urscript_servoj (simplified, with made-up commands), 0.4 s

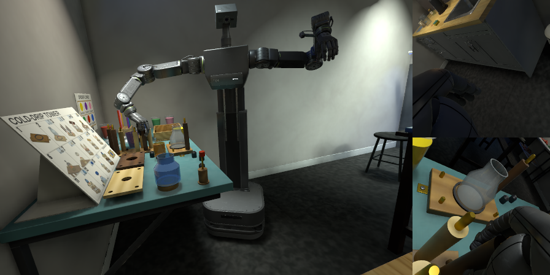R joints 81 72 -114 74 140 -61 -106, 436 -421 842, 0 0 -100, 10 99 0, 20, tips 12 21 105, 20 54 106, 5 55 105, -9 33 56, -18 33 50. L joints -65 70 93 126 88 -81 16, 354 444 1129, 0 0 -100, -100 0 0, 81, tips 13 10 103, 18 -89 104, 3 -90 105, -11 -90 102, -24 -88 86. Torso joints 744. Base. Camera 1310 140 1032, -94 -23 -24, -22 97 -7
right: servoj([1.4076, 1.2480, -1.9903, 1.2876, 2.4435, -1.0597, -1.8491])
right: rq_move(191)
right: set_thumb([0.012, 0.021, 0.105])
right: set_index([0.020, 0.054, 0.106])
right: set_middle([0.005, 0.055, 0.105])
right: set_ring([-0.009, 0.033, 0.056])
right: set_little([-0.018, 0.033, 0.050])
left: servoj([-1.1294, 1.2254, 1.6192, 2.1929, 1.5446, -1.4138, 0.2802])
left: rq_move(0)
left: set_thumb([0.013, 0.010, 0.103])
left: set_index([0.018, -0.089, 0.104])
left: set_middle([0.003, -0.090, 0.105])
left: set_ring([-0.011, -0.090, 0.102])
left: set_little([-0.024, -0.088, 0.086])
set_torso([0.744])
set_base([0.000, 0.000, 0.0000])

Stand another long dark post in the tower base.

right: rq_move(244)
right: set_thumb([0.013, 0.034, 0.102])
right: set_index([0.019, 0.047, 0.104])
right: set_middle([0.005, 0.050, 0.104])
right: set_ring([-0.009, 0.033, 0.054])
right: set_little([-0.018, 0.033, 0.048])
set_base([0.000, 0.000, 0.0003])
